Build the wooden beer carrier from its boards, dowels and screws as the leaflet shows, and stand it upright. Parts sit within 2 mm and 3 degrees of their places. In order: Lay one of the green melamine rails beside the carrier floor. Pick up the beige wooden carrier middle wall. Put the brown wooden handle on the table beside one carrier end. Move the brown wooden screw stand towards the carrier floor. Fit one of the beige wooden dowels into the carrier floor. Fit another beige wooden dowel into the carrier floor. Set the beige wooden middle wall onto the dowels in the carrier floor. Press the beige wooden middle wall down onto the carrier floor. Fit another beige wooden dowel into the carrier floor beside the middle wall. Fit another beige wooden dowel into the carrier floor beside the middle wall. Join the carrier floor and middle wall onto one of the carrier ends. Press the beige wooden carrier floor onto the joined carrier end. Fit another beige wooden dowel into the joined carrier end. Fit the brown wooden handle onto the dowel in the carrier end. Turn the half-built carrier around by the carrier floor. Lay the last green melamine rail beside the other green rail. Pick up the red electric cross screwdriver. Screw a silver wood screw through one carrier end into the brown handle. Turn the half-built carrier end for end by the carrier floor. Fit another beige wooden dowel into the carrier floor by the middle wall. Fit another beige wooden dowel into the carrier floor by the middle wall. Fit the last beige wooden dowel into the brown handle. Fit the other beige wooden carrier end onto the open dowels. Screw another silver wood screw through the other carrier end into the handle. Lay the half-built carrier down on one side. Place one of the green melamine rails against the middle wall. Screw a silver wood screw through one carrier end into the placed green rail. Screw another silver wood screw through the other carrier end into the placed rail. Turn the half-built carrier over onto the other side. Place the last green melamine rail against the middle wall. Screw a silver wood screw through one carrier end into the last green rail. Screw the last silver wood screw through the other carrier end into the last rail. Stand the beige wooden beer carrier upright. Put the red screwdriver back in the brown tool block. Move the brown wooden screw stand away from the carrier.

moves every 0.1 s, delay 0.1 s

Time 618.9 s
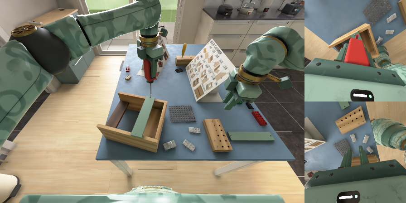C551 R571588317500600500481500402022e627531271 L498580355502600500557499418042e443531308 E500550

hold
L499506500
hold
L498506500
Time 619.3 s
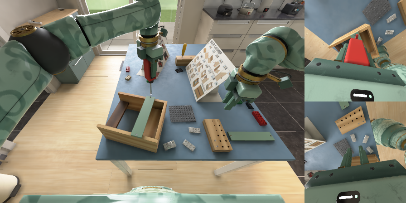C551 R571588317500600500481500402022e627531270 L498581355502600500557499418042e443531308 E500550

hold
hold
hold
hold
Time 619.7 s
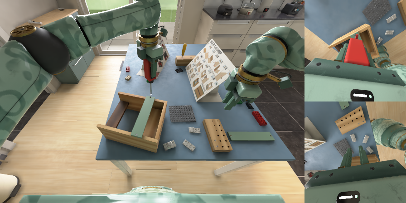C551 R571588317500600500481500402022e627531270 L498580355502600501557499418042e443531308 E500550

L498509500
L498511501
L498512501
L499513501
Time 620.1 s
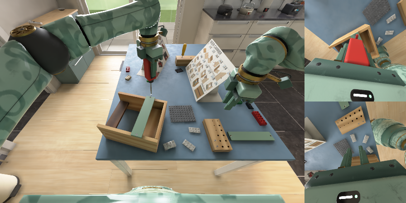C551 R571588317500600500481500402022e627531271 L498580356502600501557499418042e443531308 E500550

hold
L498514500
L498515500
R499500502 L498516501
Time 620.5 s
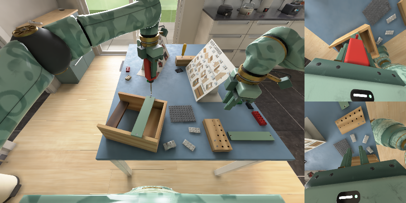C550 R571588317500600500481500402022e627531271 L498580356502600501557500418042e443531308 E500550

hold
hold
L498517501
hold
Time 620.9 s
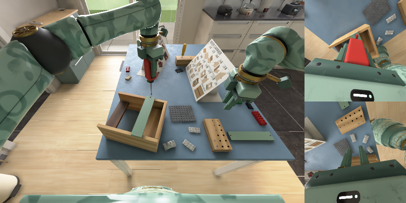C550 R571588317500600500481500402022e627531271 L499580356502600501557499418042e444531308 E500550

hold
L497517502
L497518502
hold
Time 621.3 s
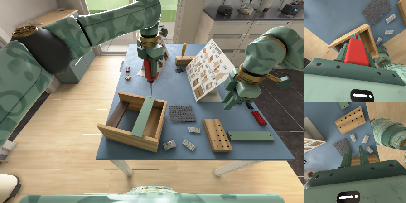C550 R571588317500600500481500402022e627531271 L499580356502600500557499418042e444531308 E500550

hold
hold
L497519502
hold
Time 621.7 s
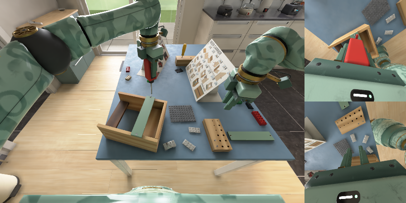C550 R571588317500600500481500402022e627531271 L499580355503600500557498418042e443531308 E500550

hold
hold
L497520503
hold
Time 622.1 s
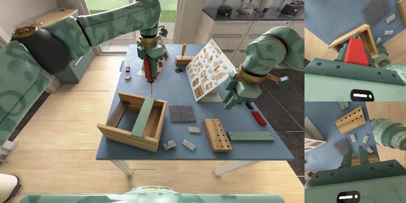C550 R571588317500600500481500402022e627531271 L499580355503600500557499418042e443531308 E500550

hold
L497521502
hold
hold
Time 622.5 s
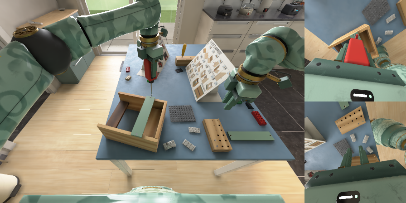C550 R571588317500600500481500402022e627531272 L499580356503600500557499418042e443531308 E500550

hold
L497522503
hold
hold
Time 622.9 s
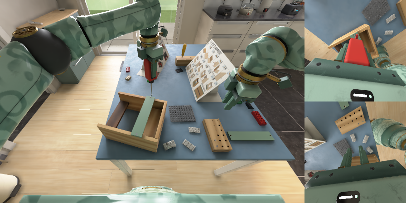C550 R571588317500600500481500402022e627531272 L499580356503600500557499418042e444531309 E500550

hold
L497523503
hold
hold
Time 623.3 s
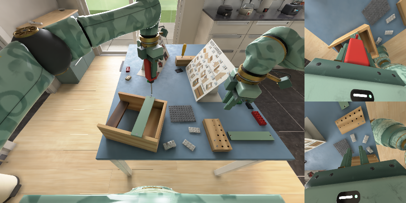C550 R571588317500600500481500402022e627531272 L499580356503600500557499418042e444531309 E500550

L500501503500500500500
hold
hold
hold
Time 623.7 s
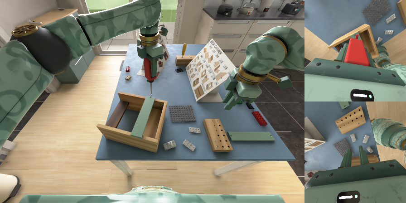C551 R571588317500600500481500402022e627530270 L499580355502600499557498418042e444530307 E500550

hold
hold
L498499500
L497495499500500501500
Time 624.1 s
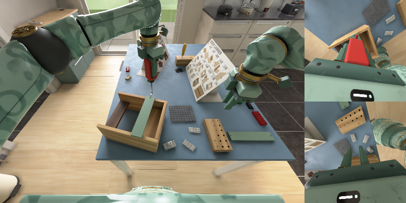C551 R571588317500600500481500402022e627531270 L499580355503600500557498418042e443531307 E500550

L496492498500500502500
L497491498500500502500
hold
hold
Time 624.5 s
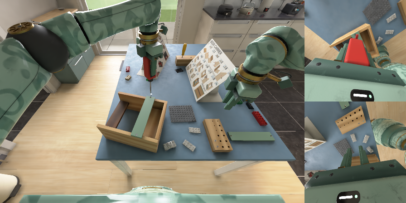C551 R571588317500600500481500402022e627531270 L498578355501600500557500418042e443529307 E500550

hold
hold
L502501501
L503504502499500500500
L502506501
